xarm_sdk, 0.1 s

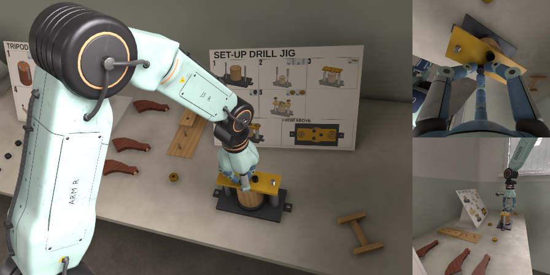R 371 -184 126, 1 -1 -100, 1 -100 1, 16, tips 0 -17 146, 13 7 146, -14 7 146. Base. Camera -102 -388 904, 57 33 -75, 32 -93 -17
arm.set_servo_cartesian([371.3, -184.2, 126.1, 179.5, -0.5, 0.5])
arm.set_gripper_position(94)
arm.move_thumb(0.0, -17.2, 146.1)
arm.move_index(12.7, 7.1, 146.4)
arm.move_middle(-14.1, 7.0, 146.5)
base.move(0.0, 0.0, 0.0)

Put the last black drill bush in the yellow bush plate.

arm.set_servo_cartesian([371.2, -184.2, 131.7, 179.5, -0.4, 0.2])
arm.set_gripper_position(258)
arm.move_thumb(0.0, -30.3, 146.1)
arm.move_index(26.2, 14.7, 146.4)
arm.move_middle(-26.2, 14.6, 146.5)
base.move(0.2, 0.1, 0.0)
